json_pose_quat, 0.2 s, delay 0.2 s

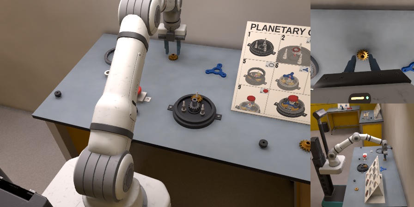R 750 95 37, 1 1 -100, 17 -99 0, 38. Camera -187 -273 710, 64 33 -70, 39 -92 -7
{"arm": {"position": [0.750, 0.095, 0.037], "rotation": [0.002, -0.997, -0.083, -0.003], "gripper": 0.038}}

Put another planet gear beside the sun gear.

{"arm": {"position": [0.750, 0.094, 0.023], "rotation": [0.002, -0.997, -0.083, -0.002]}}
